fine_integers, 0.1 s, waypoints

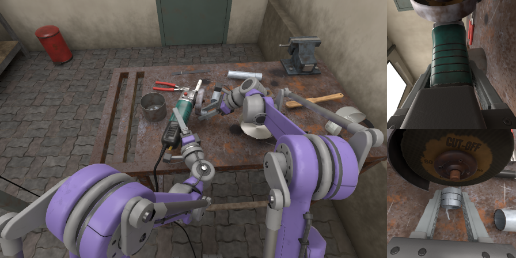R 583 -82 22, 23 66 -71, 94 -35 -2, 35. L 506 25 98, 95 30 -1, -1 1 -100, 60. Camera 32 -5 665, 59 -4 -80, -7 -100 0
58316,-8160,2206,-20996,-14548,-8478,3508,50638,2507,9796,-13380,9917,-9759,6031

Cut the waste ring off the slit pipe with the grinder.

58282,-8131,1637,-21049,-14659,-8427,2535,50615,2539,9897,-13521,9888,-9855,5030
